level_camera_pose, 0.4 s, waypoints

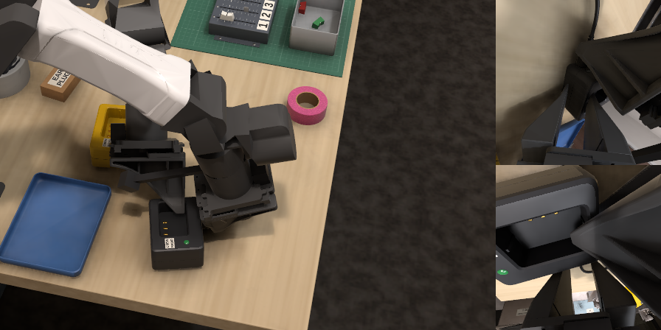R 11 904 641, 26 95 15, -14 -12 98, 28. L -40 892 655, 4 69 -72, 11 -72 -69, 28. Camera 923, 5 77 63, 100 -6 0
R503726410526595515486488598028 L490723414504569428511428431028

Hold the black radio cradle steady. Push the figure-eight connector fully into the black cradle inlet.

R503726410526595515486488598034 L490723414504570428511428431027
